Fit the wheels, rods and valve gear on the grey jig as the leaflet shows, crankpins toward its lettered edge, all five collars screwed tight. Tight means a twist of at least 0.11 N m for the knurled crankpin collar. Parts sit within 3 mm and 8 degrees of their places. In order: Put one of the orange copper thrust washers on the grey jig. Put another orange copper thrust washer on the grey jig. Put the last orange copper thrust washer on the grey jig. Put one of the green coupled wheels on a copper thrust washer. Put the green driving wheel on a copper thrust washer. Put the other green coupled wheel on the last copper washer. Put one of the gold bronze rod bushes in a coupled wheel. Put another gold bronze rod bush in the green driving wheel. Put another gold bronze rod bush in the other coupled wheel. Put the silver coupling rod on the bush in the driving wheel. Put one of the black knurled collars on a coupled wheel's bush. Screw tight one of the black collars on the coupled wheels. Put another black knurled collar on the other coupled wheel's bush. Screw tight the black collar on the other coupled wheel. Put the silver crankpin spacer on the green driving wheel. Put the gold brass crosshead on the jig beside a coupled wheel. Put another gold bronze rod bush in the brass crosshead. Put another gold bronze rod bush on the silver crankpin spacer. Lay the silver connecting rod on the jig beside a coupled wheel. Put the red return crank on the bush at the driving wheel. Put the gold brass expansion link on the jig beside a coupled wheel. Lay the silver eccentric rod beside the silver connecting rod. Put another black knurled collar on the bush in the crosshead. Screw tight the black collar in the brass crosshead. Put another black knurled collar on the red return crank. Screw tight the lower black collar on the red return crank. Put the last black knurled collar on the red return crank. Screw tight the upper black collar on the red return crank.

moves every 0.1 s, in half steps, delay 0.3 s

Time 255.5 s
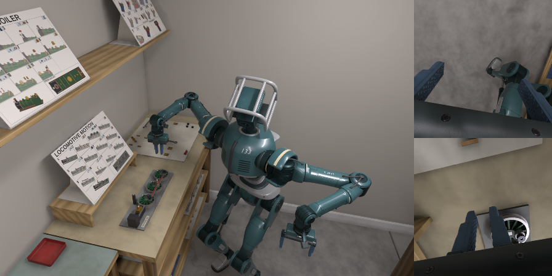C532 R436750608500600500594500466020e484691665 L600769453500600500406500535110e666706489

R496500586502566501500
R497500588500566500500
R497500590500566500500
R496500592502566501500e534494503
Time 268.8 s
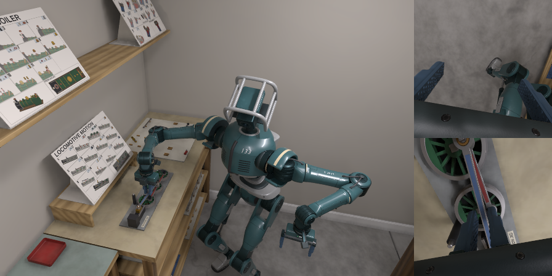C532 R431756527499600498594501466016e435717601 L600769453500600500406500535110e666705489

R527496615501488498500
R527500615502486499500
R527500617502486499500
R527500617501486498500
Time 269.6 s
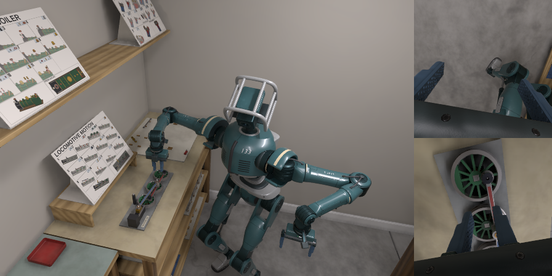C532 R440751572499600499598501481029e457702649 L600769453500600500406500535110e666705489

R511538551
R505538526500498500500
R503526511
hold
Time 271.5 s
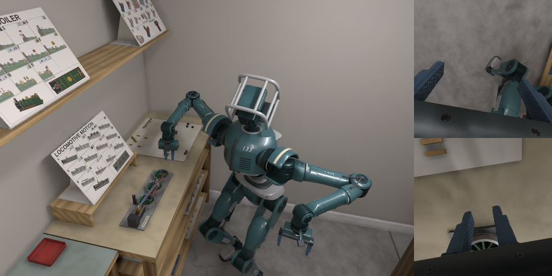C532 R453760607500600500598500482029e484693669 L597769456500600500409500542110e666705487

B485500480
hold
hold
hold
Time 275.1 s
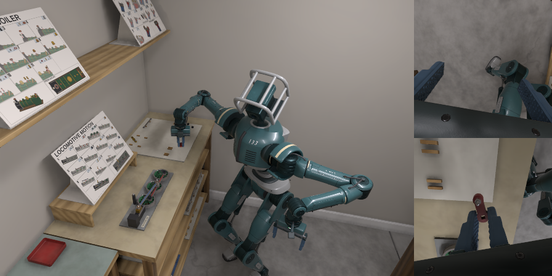C532 R465747617500600500599501511015e495701685 L594769463500600500416500554110e666705484

R454502386498430499500
R452502384498432501500e436514390
R452500386499436502500e448498393
R455500391499442502500e459484398
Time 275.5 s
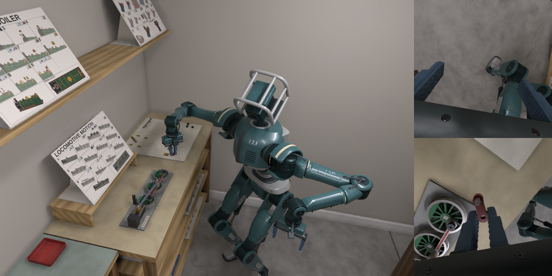C532 R456746593500600500582500558015e473711663 L594769463500600500416500554110e666705484

R458502402499452502500e469478407
R461502413498464501500e479486416
R470504428498474501500e488494430
R474508441498482501500
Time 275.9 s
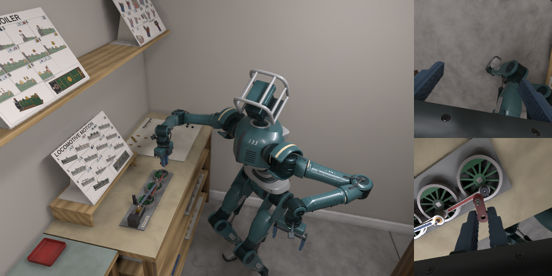C532 R446746566500600500543500590015e460710635 L594769463500600500416500554110e666706484

R482516460499490502500
R489520478500496500500
R496518493500498500500
R498510499
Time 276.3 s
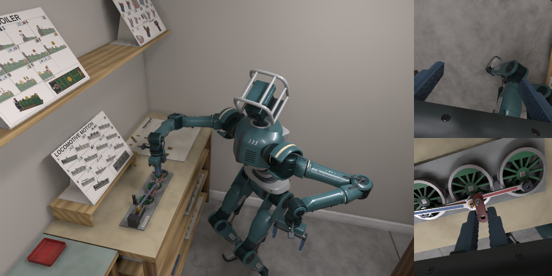C532 R440748552500600499526501597015e459709622 L594769463500600500416500554110e666705484

R500504500
hold
hold
hold
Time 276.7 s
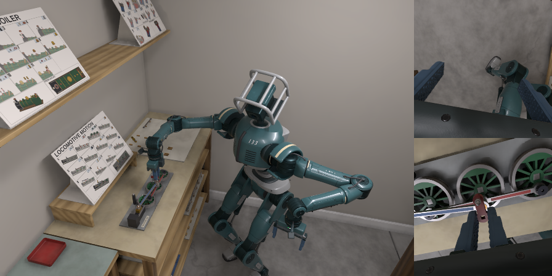C532 R439750550500600499524501597015e459710621 L594769463500600500416500554110e666705484

R500502500500502500500
R500506500499504502500
R500508500499504502500
R500510500
R500510500
R500510500
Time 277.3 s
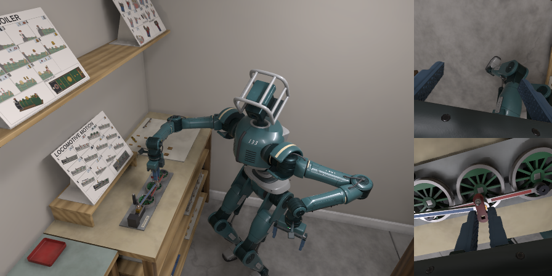C532 R439752550499600499526501596016e459711621 L594769463500600500416500554110e666705484

R500510500
R500510500
R500510500
R500510500
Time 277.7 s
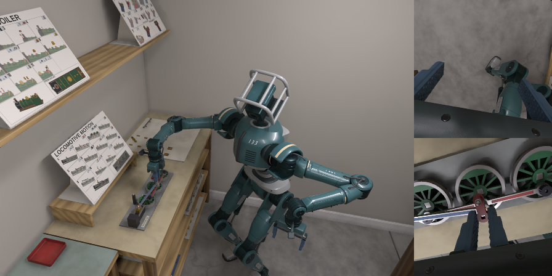C532 R439754550499600499527501596016e459712621 L594769463500600500416500554110e666705484

R500512500
R500510500
R500508500
hold
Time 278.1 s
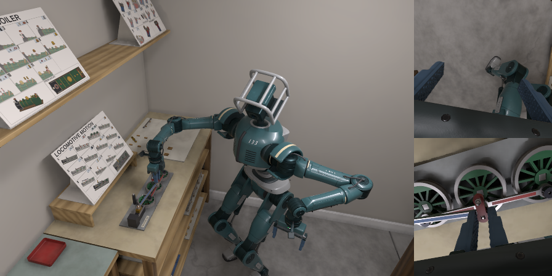C532 R439756550499600499527501596016e459713622 L594769463500600500416500554110e666705484

hold
R500500500
hold
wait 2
R500500500500500500515
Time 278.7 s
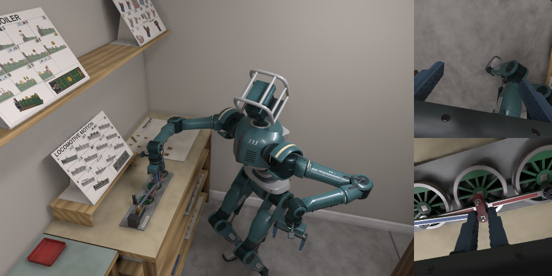C532 R439757550499600499527501596016e459713622 L594769463500600500416500554110e666705484

R500500500500500500509
hold
hold
hold
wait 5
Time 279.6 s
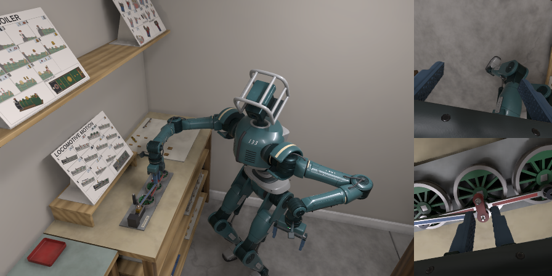C532 R439757550499600499527501596025e459713622 L594769463500600500416500554110e666705484

R500486500
R499470504500502500500
R498452532500504500500
R496444567500508500506
R495458604500514500500
R494480625501518498500
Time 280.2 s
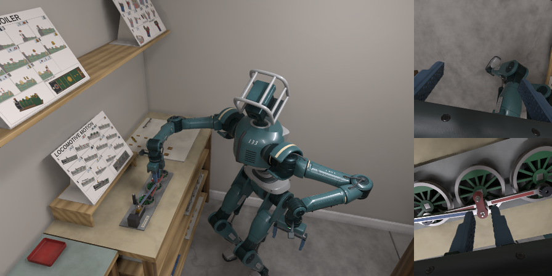C532 R439751552499600499528501596025e459711623 L594769463500600500416500554110e666705484

R493496635501522498500
R493500635501524498500
R494500637500526500500
R495500635500528500500
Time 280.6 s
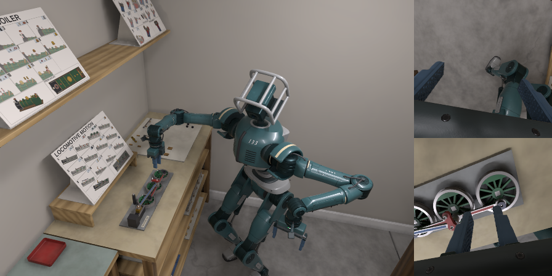C532 R437745573499600499537501593031e461709639 L594769463500600500416500554110e666705484

R494500637501530498500
R493500635501530498500
R492500637502532499500
R492498637502532501500
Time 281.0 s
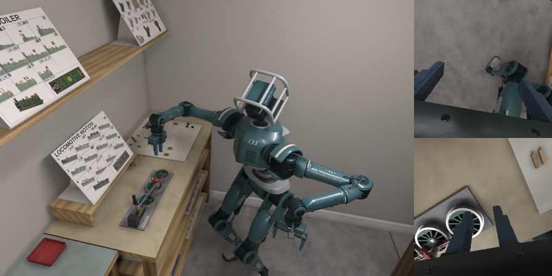C532 R435745605499600499557502582031e475707667 L594769463500600500416500554110e666705484

R495500635500532500500
R494500637500530500500
R494500637502528501500
R493500635502528501500
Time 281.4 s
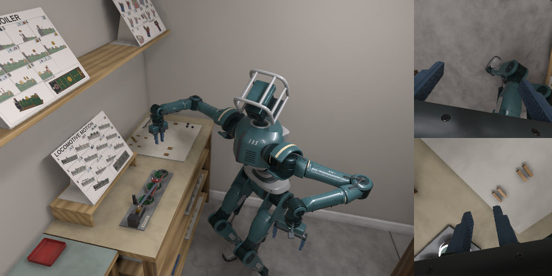C532 R433745630499600499572502569031e486704678 L594769463500600500416500554110e666705484

R493510635501526498500e540492521
R495524627501522498500e533496515
R496550600502518501500e524498511
R497572572502514501500e517498507
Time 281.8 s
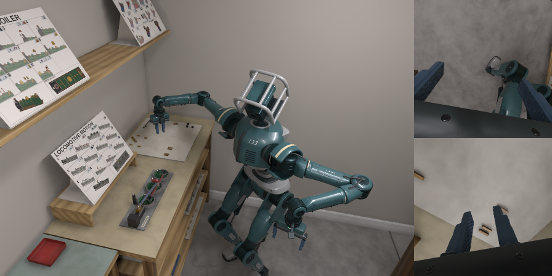C532 R431746662499600499586501551031e501700688 L594769463500600500416500554110e666705484

R497574541502510501500e503504503
R500558516500506500500e500502500
R499532502
hold
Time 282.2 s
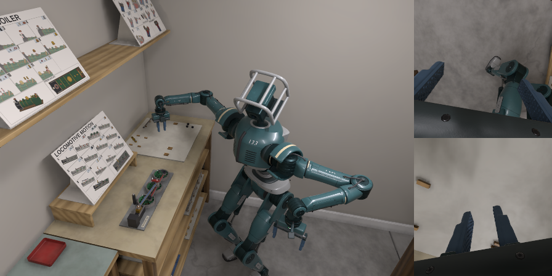C532 R430757677499600499591501542031e504700689 L594769463500600500416500554110e666705485

hold
hold
B500498502
B500493507
B499486514
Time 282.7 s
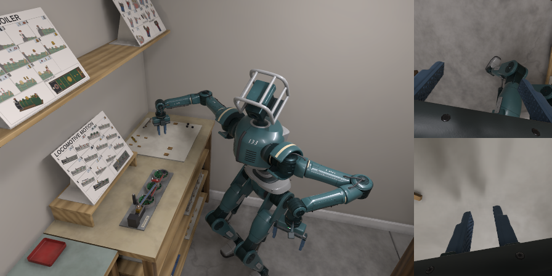C532 R430763678499600499592501540031e504700689 L594769463500600500416500554110e666705484

B499479520
B498472526
B499468531
B499466534
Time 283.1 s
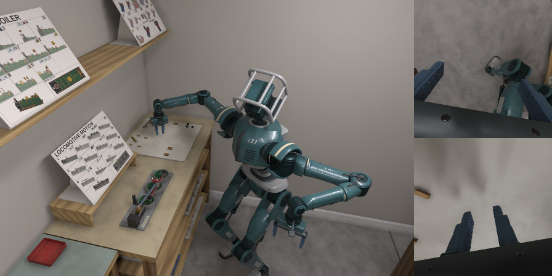C532 R424763677499600499590501543031e498700691 L596769468500600500414500551110e667705492

B499466534
B498467531
B498471528
B499476524
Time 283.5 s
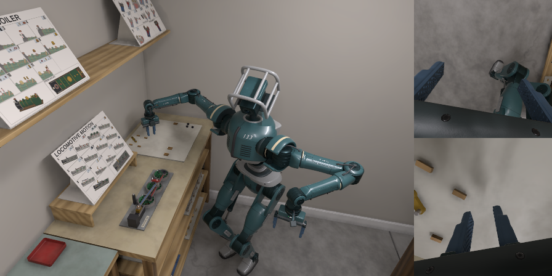C532 R408763674499600499586501552031e480700695 L598769482500600500410500543110e667705513

B499482518
B500489510
hold
hold
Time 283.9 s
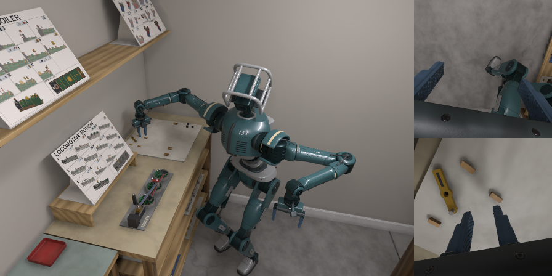C532 R396763671500600499582501558031e467700697 L600769493500600500407500536110e666705528

hold
hold
hold
hold
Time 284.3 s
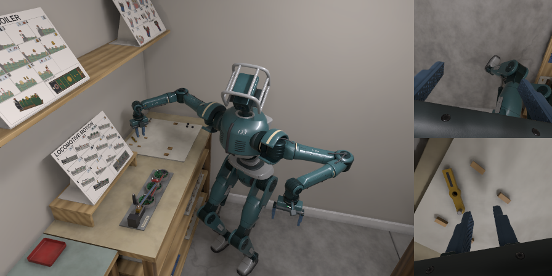C532 R395763671499600499581501558031e465700697 L600769494500600500407500535110e666705530

hold
R485486502
R468476504
R454480502
R448496503502500501500
